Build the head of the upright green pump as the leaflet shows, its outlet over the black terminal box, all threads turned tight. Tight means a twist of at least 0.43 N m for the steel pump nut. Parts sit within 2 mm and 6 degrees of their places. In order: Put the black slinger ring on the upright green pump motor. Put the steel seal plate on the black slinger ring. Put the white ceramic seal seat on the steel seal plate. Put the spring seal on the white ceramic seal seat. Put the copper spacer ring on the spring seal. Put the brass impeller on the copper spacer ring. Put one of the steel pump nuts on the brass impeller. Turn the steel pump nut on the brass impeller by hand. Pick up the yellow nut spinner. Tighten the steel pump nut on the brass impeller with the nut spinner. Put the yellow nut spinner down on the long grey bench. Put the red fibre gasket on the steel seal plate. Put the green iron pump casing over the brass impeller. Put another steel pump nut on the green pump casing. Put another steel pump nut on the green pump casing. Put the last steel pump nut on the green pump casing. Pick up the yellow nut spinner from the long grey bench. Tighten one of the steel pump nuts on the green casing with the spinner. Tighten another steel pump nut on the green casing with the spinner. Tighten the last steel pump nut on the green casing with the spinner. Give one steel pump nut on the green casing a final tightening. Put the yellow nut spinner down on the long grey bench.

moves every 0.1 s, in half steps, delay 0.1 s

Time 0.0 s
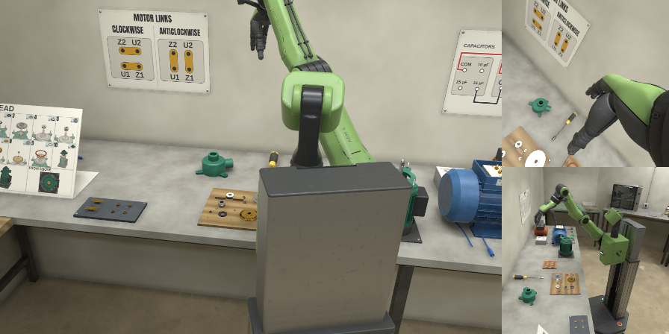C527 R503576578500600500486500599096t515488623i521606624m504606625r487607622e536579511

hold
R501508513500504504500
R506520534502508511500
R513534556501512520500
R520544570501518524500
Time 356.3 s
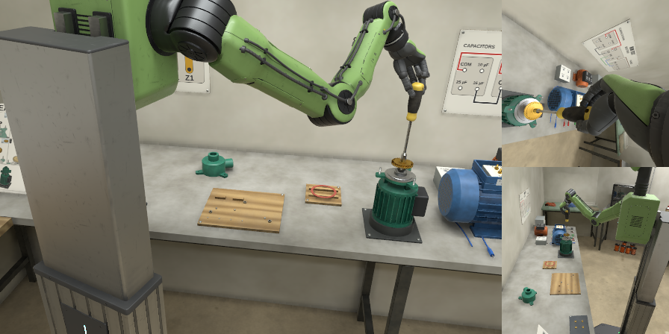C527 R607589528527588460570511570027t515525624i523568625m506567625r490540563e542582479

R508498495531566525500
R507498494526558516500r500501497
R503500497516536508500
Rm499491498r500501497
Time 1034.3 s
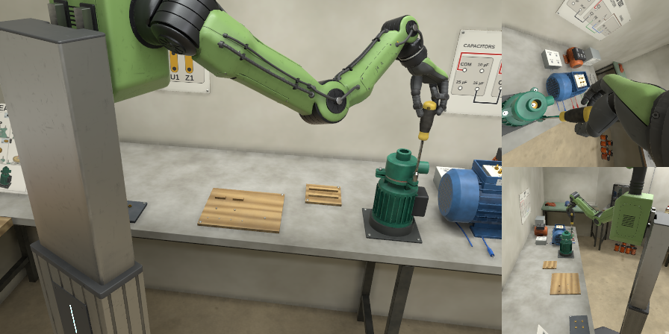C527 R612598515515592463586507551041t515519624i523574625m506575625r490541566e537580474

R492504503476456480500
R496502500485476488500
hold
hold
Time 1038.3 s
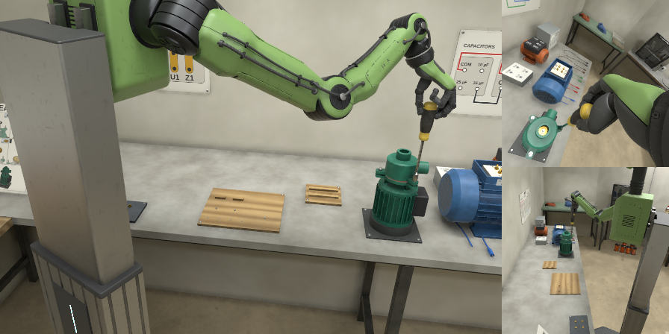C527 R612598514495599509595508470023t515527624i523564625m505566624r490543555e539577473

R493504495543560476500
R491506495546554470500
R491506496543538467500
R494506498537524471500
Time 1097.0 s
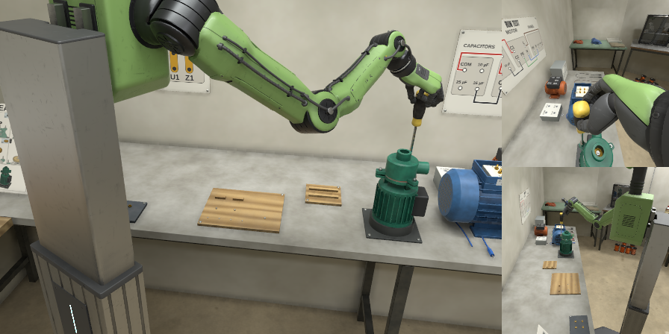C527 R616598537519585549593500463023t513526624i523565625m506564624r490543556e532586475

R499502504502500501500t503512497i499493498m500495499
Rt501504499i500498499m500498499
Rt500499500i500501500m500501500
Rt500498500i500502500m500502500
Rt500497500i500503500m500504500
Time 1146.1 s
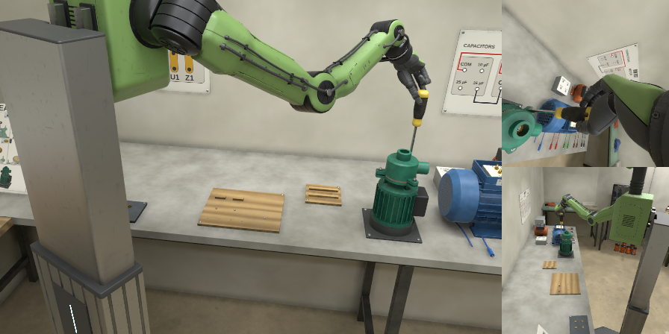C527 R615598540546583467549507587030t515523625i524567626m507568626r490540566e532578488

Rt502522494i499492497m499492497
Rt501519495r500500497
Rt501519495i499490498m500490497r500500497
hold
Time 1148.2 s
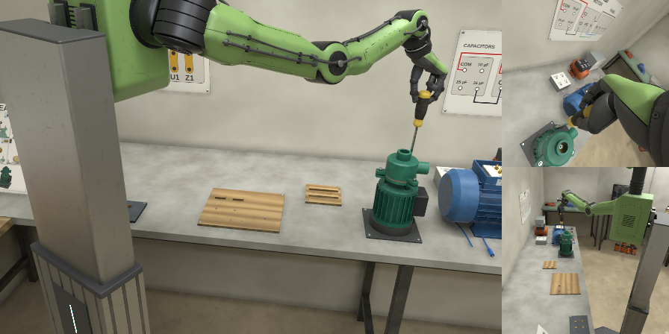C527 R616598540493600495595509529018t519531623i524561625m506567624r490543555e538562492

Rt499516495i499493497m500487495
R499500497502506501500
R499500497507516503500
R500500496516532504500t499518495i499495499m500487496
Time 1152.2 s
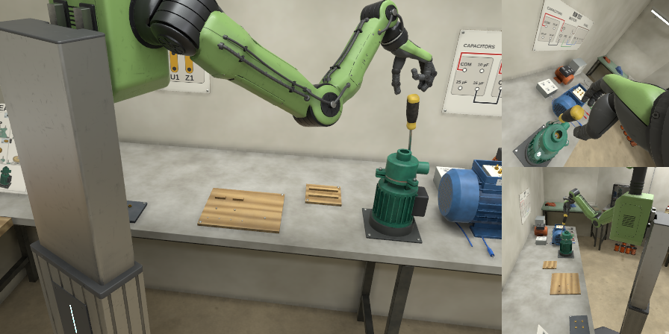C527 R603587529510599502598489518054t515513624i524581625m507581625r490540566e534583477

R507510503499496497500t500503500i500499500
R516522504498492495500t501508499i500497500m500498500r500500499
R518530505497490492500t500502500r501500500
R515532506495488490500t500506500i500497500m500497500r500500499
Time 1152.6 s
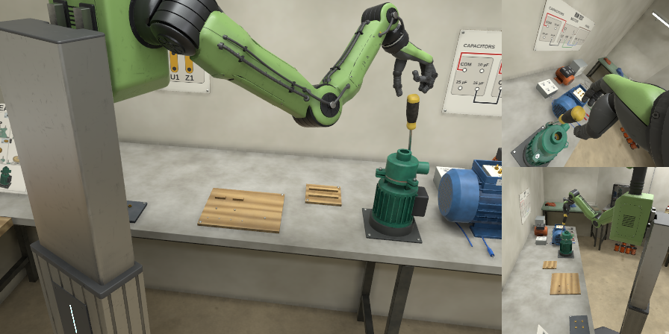C527 R605589530512599501597488521050t515516624i524580625m507581625r490540566e534583477

R509532505497488492500t500498500i500499500m500499500r500500501
R504530506498492495500t500498500
R502526505
R503520503501498498500
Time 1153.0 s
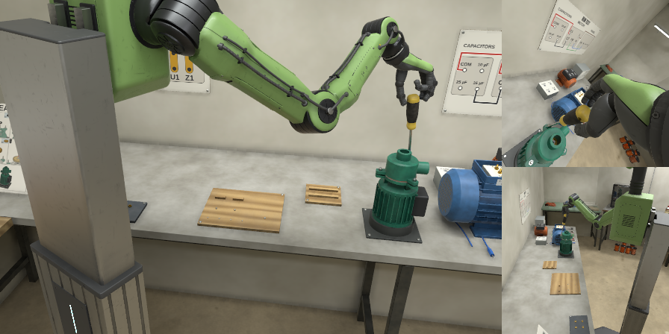C527 R607596531517599500595484528046t515517624i524578625m507578625r490540566e532586475

R502510501
Rr500500499
R500500500
hold
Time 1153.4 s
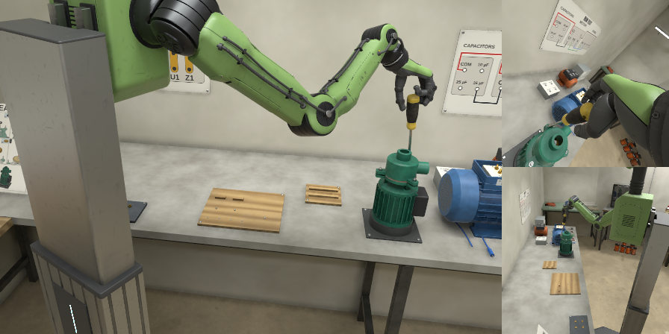C527 R608598531518598500594483529047t515516624i524578625m507578625r490540566e531587474

Rt500504500i500496500m500496500
Rt500505500i500495500
Ri500495500m500496500
Rt500504500i500495500m500496500
Rt500504500i500495500m500496500
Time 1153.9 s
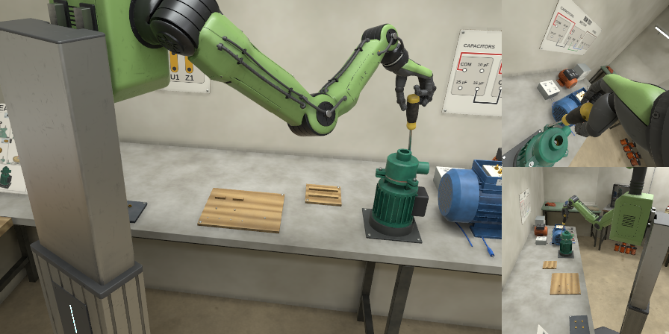C527 R608598531518598500594483529039t515520624i524573625m507575625r490540566e531587475

Rt500504500i500495500m500496500
Rt500504500i500495500m500496500
Rt500504500i500495500m500496500
Rt500499500i499500500m500496500
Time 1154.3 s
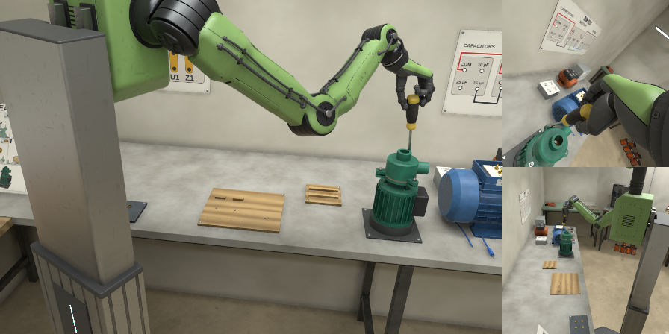C527 R608598531518598500594483529030t515524624i524568625m506570625r490540566e531587475

Ri500501500m500496501
Rm500496501
Rm500495500
Rm500494500
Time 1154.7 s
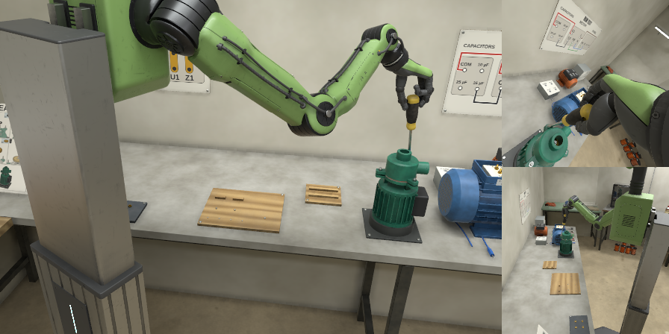C527 R608598531518598500594483529029t515523624i524568626m506565626r490540566e531587475

Rt500504499i500498499m500498499
Rt501511498i499495499m500497498r500500498
Rt501515497i499493499m499495497r500500497
Rr500500497
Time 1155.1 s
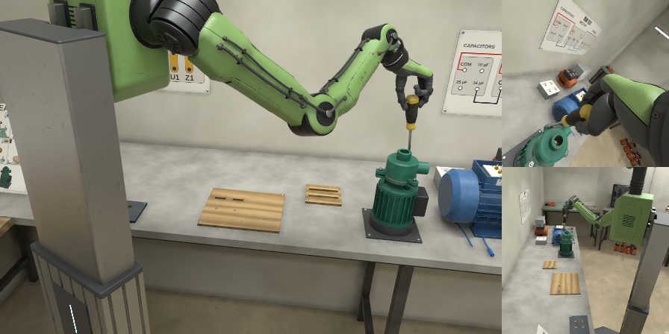C527 R608598531518598500594483529026t515524624i524566625m507563626r490540565e531587475

Rm500493497r500500497
Ri499494498r500500497
hold
Rr500501497
hold
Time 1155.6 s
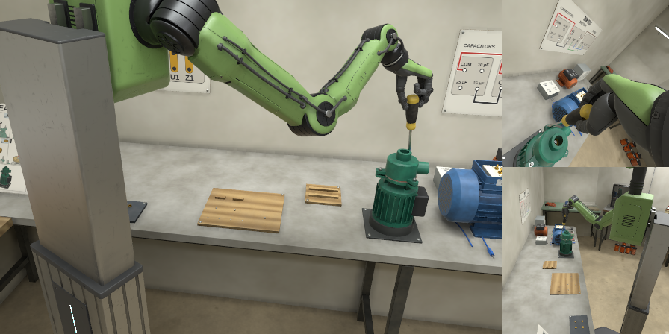C527 R608598531518598500594483529024t515525624i523565625m507563625r490541560e531587475

R503498503499500502500
R508498507500502504500m499494498r500501498
R514498514501504509500
R521500517502506511500
R524500520501506513500r500501499
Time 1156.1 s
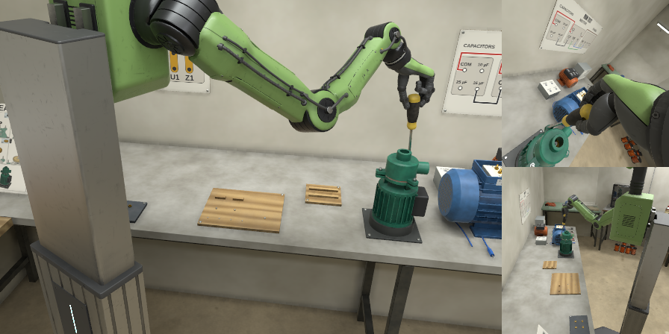C527 R609598533515599500595486527024t515525624i523565625m506563625r490542557e532585477

R526500521501506513500
R526500521501504513500t502513497
R525502518502504511500t502512498
R518502515503504510500
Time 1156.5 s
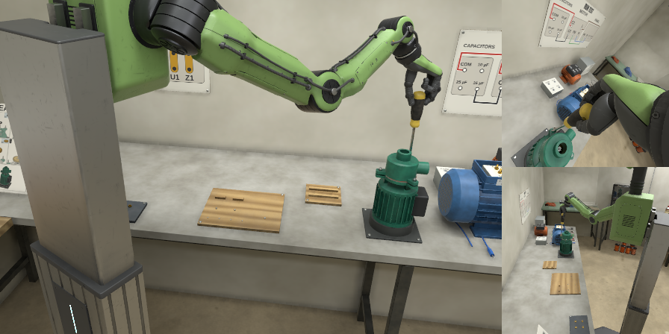C527 R614598537505600501597495524024t514525624i523565625m506563625r490543556e536576485

R511502511502502507500t502513497
Rt502515496i499493498m500493497
Rt501513497i500494499m500493498
hold
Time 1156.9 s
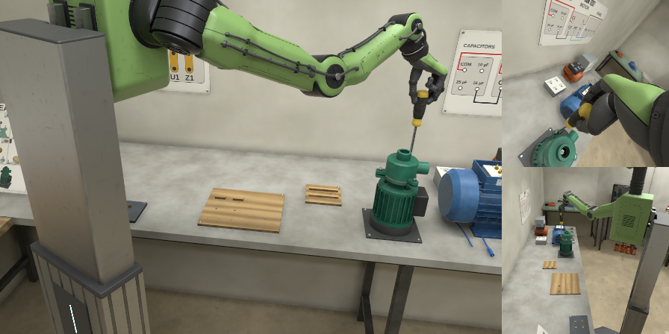C527 R617598539499600501598501522024t515525624i523565625m506563625r490543556e537569489

Rt502514497i499493498
Rt501511498i499494499m500494498
Rt500504499i500498499m500498499
Rt500499500i500501500m500501500
Rt500498500i500503500m500502500
Rt500497500i500504500m500504500
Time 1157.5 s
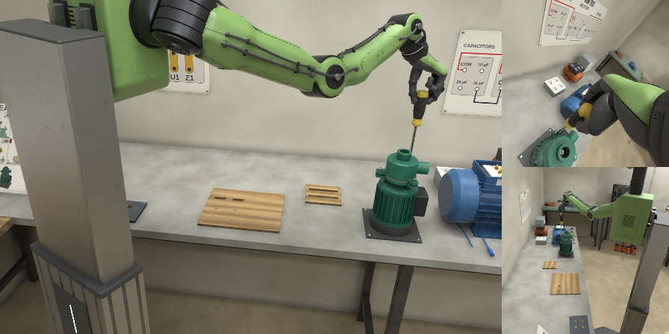C527 R617598539499600501598500522027t514523624i524566625m507564626r490543556e537570489

Rt500496500i500505500m500504500
Ri500505500m500508500r500498504
Rt501499500r500497506
Rr500498507
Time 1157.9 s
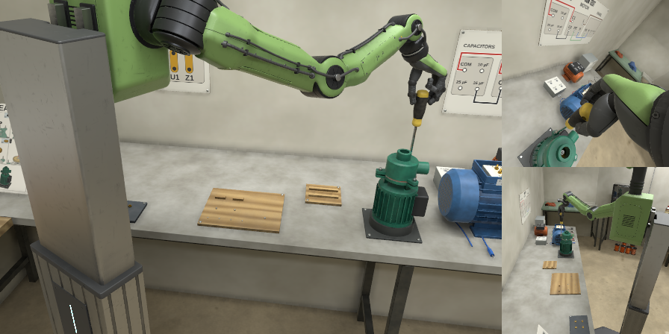C527 R617598539499600501598500522037t514520624i524573626m507572626r490541560e537570489

Rr500499506
hold
hold
R500498500498496499500
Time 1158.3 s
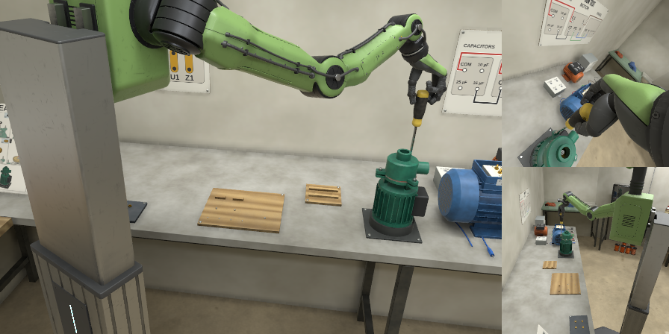C527 R617598539499600502598500522038t515520624i524573626m507573626r490540565e537570489

R499498502493488497500
R497498503483472494500
R494500504474458490500
R492500505469450486500
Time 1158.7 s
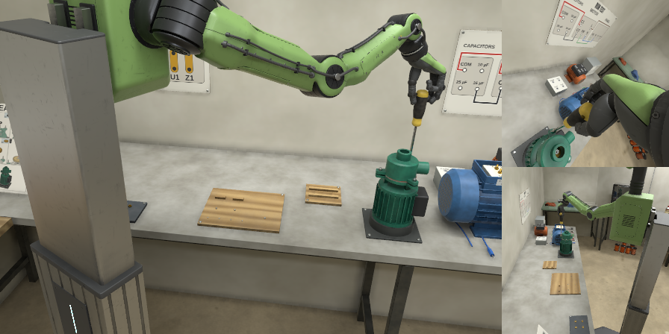C527 R616598539504599491592500539038t515520624i524573626m507573626r490540565e537570489

R493502506470450484500
R494502504474458484500
R495500502480466486500
R497500501488480491500
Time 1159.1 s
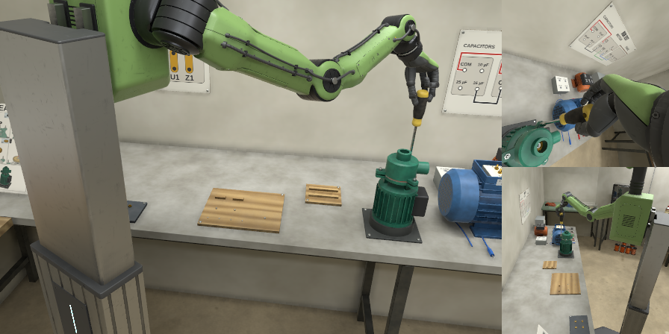C527 R616598539519595477577500564038t515520624i524573626m507573626r490540565e536572490

R499500502
hold
hold
Rt500504500i500495500m500495500
Rt500505500i500494500m500494500
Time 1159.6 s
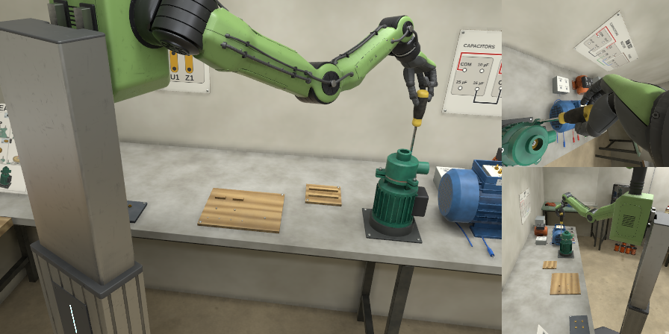C527 R616598539523594475573500568038t515520624i524573626m507573626r490540565e535573489

Ri500494500m500494500
Rt500501500i500494500m500494500
Rt500499500i500499500m500494500
Rt500501499i499498499m500499499
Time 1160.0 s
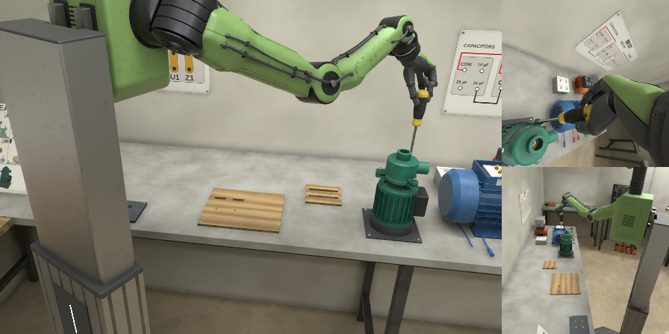C527 R616598539523594475573500568029t515523624i524568626m507566626r490540566e535573489

Rt501518496i498492498m499494497r500500499
Rt503533489i498484495m499488494r500500497
Rt503531490
R501498498504506501500i498483494m499486494r500500497
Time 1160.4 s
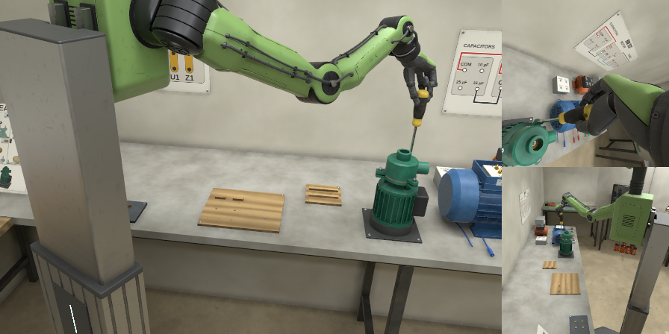C527 R616598539523594475573500568026t515525624i524567626m506565625r490540564e535573489

R501500498509512505500t503530490i497482494r500500497
R503500497512520509500t503531489
R503500497513524511500t504532488m500486494r500501497
R503500497515526510500t505533488i498482494r500501497
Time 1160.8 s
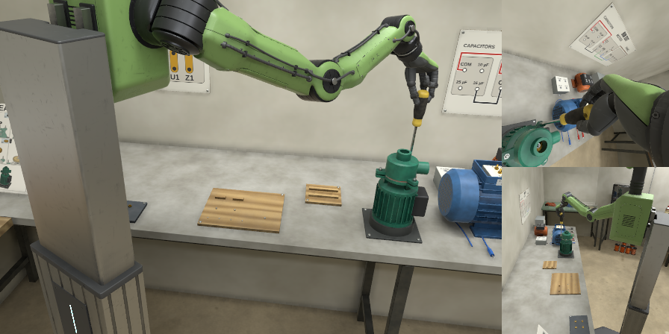C527 R616598539516596479580500560025t513525624i524566625m505564625r490540560e535572489

R503500499515526510500m500485494
R501500498515526510500t507534487i497482494r500501498
R501500498516526508500t508535486m499485493
R501500496515526506500t510539483i496482493m499483492r500501499
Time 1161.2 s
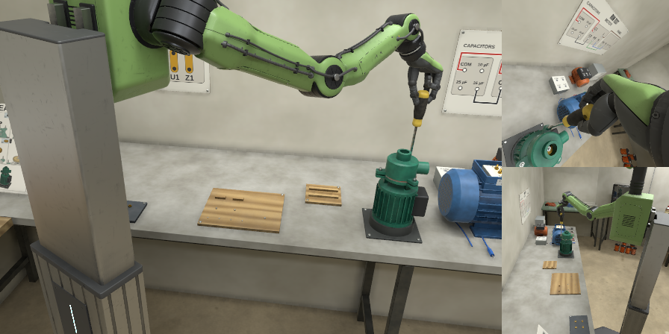C527 R616598539506599487590500544024t511525624i524564625m506564625r490541557e536570490

R501500496515526506500t512541482i497481492m499482492r500501499
R501500498513522505500r500501499
R501500498511518504500t515540482
R501500498507512503500t516540482m500481492
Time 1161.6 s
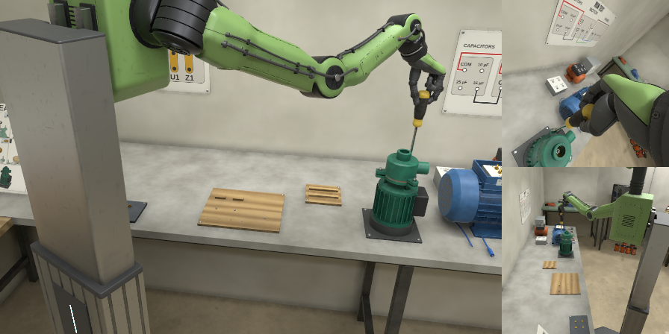C527 R616598539501600497596500529022t507526623i525562625m506564624r490543556e537570489

hold
Rt518540482
hold
R499500502502502501500
R500500500506510500500t518541481i495482492
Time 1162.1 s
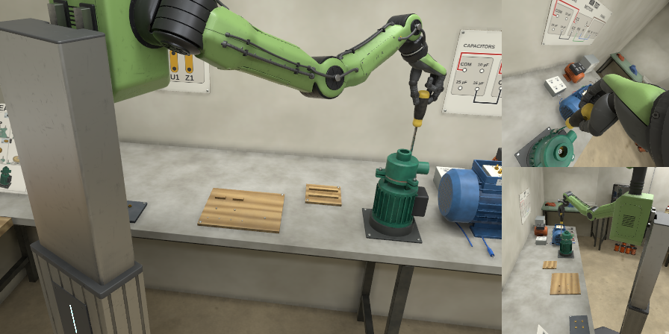C527 R616598539500600499597500526022t508526623i525562625m508565624r490543556e537570489

R498500499512518502500
R500500496514522503500t519541481i496481492m497480492
R500500496514522503500
R501500496510516502500t520540481
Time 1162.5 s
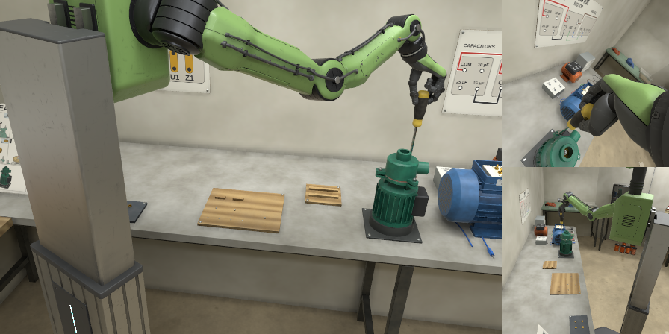C527 R616598539499600507599500514021t509527623i525562625m506565624r490543556e537571488

R501500498
hold
hold
Rt521539481i494480491
R499500497
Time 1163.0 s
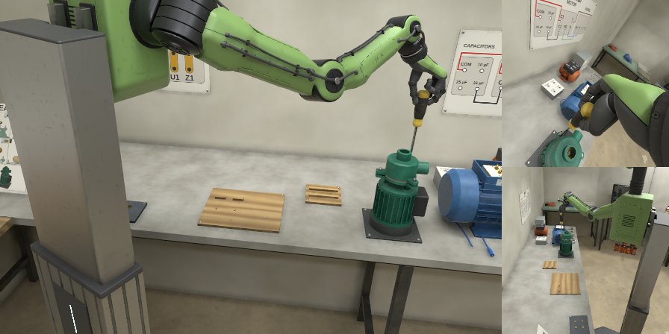C527 R616598539499600509599500511021t509528623i526562625m505565625r490543556e537571487

R500500496
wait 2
Rt511521493i499490496m501490496
Rt499500500i501500500m500499500
Rt500499500i500502500m500501500
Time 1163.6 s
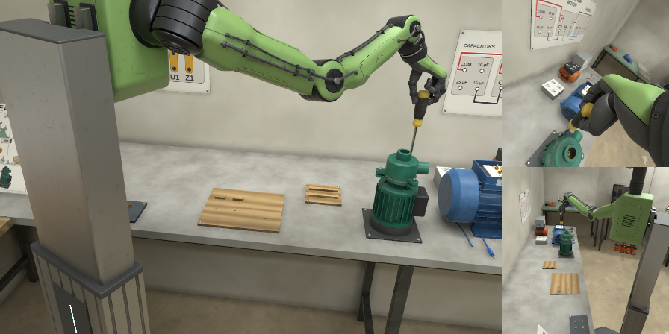C527 R616598539499600509599500511022t510527623i524563625m505566625r490543556e537571488

Rt500498500i499503500m499502500
Rt502497500i499504500m500503500
Rt503494500i499507500m500507500r500499502
Rt504495500i500508500m501506500r500499505
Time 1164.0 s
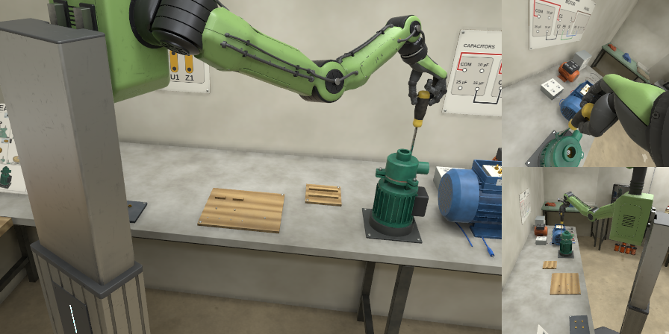C527 R616598538499600509599500510029t510523623i523567625m504569625r490543556e537572487

Rt503498501i500505500m501503500r500499506
Rt503500501i501502500m502500500r500499506
Rr500499505
Rt501501500r500499504
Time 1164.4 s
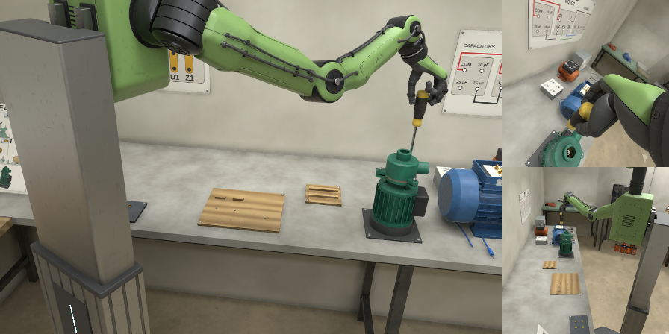C527 R616598538499600509600500510038t514520624i523573625m506573625r490541563e537572487

hold
hold
hold
hold
